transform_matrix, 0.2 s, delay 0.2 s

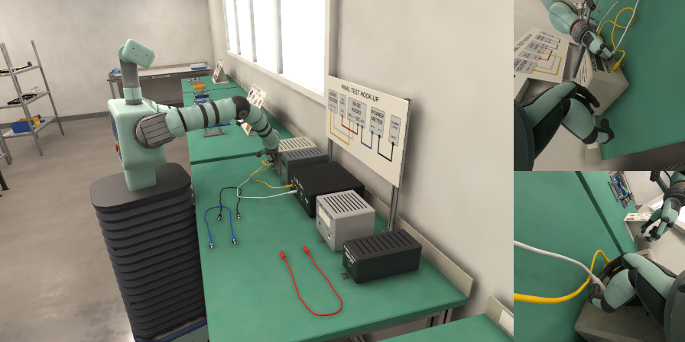R 594 -51 886, 20 -5 -98, 26 97 0, 0, tips 16 30 90, 16 47 91, 5 38 53. L 668 140 963, 40 -6 -91, -4 100 -8, 15, tips 14 -20 91, 14 -59 92, 5 -36 62. Base. Camera -135 -1375 1553, 40 82 -42, 88 -46 -7
right matrix: -0.945 0.258 0.200 0.594 0.253 0.966 -0.054 -0.051 -0.207 0.000 -0.978 0.886; gripper: 0.000; thumb: 0.016 0.030 0.090; index: 0.016 0.047 0.091; middle: 0.005 0.038 0.053
left matrix: -0.916 -0.035 0.400 0.668 -0.065 0.996 -0.061 0.140 -0.397 -0.082 -0.914 0.963; gripper: 0.015; thumb: 0.014 -0.020 0.091; index: 0.014 -0.059 0.092; middle: 0.005 -0.036 0.062
base: 0.000 0.000 0.000

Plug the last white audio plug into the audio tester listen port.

right matrix: -0.944 0.260 0.201 0.601 0.254 0.966 -0.054 -0.054 -0.208 0.000 -0.978 0.884; thumb: 0.017 0.047 0.080; index: 0.019 0.030 0.080
left matrix: -0.916 -0.036 0.399 0.668 -0.065 0.996 -0.060 0.140 -0.396 -0.081 -0.915 0.962; thumb: 0.014 -0.020 0.090; middle: 0.005 -0.036 0.063
